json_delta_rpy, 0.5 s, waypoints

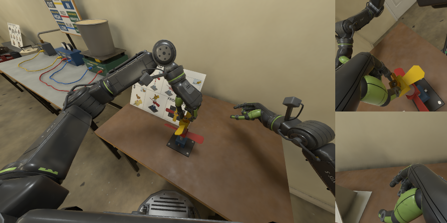R 462 -281 159, 41 71 -57, 86 -50 -1, 34, tips 15 13 124, 15 80 126, 7 44 74, -10 40 66, -22 39 60. L 375 -46 209, 0 0 -100, 55 84 0, 4, tips 19 -35 124, 15 -65 124, 7 -44 63, -10 -42 57, -22 -42 51. Base. Camera 102 3 528, 68 4 -73, 6 -100 0

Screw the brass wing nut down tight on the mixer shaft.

{"right": {"position": {"x": -0.7, "y": -0.6, "z": 0.1}, "rotation": {"roll": 0.0, "pitch": -0.1, "yaw": 0.0}, "grip": 0.34, "thumb": {"thumb_x": 0.1, "thumb_y": 0.1, "thumb_z": 0.0}, "index": {"index_x": -0.9, "index_y": 0.8, "index_z": -0.1}, "middle": {"middle_x": 0.0, "middle_y": 0.0, "middle_z": 0.1}, "ring": {"ring_x": -0.1, "ring_y": 0.0, "ring_z": -0.6}, "little": {"little_x": 0.2, "little_y": 0.0, "little_z": 0.0}}, "left": {"position": {"x": -1.9, "y": -2.1, "z": -2.0}, "rotation": {"roll": 0.0, "pitch": 0.0, "yaw": -30.6}, "grip": 0.00, "thumb": {"thumb_x": -2.5, "thumb_y": -17.5, "thumb_z": -6.0}, "index": {"index_x": 2.0, "index_y": 11.0, "index_z": -3.1}, "middle": {"middle_x": 0.0, "middle_y": -0.6, "middle_z": -0.6}, "ring": {"ring_x": -0.1, "ring_y": 0.2, "ring_z": 0.2}, "little": {"little_x": 0.4, "little_y": 0.0, "little_z": 0.2}}, "base": {"forward": 0.2, "left": 0.1, "turn_left": 0.0}}
